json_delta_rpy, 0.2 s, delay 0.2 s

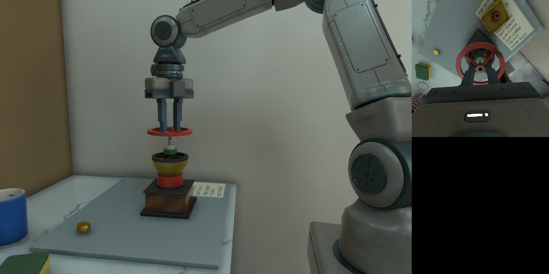R 510 -135 222, 0 0 -100, -62 -78 0, 27. Camera 258 504 316, 24 -96 -17, -97 -25 1

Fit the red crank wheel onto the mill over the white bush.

{"arm": {"position": {"x": 0.4, "y": -0.3, "z": -1.7}, "grip": 0.00}}
